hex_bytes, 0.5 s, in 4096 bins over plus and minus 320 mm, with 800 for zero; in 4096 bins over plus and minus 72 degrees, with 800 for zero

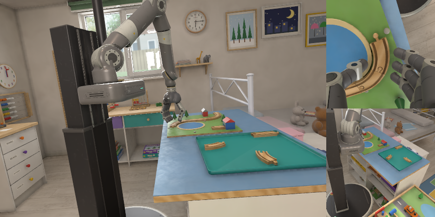R 44 284 1252, 1 100 0, -88 0 48, 50, tips 0 -39 176, 30 35 178, 0 35 178, -30 34 178. Base. Camera 1121, -2 17 99, 100 10 0

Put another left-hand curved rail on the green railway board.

9426936A17F7807C29ABF800800800800800800800808800800807800800800800
